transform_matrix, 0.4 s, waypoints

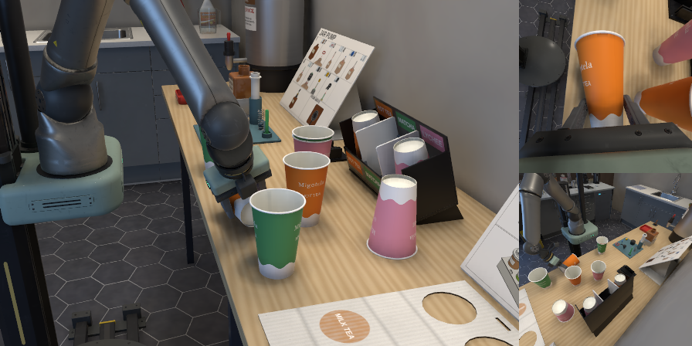R 374 -288 59, 24 45 -86, 94 12 33, 60. Camera 180 -1163 502, 23 89 -39, 97 -25 0
matrix: -0.255 0.937 0.241 0.374 0.884 0.125 0.451 -0.288 0.392 0.328 -0.860 0.059; gripper: 0.060

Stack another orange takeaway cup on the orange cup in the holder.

matrix: -0.191 0.981 0.037 0.430 0.976 0.185 0.113 -0.248 0.104 0.058 -0.993 0.199; gripper: 0.059
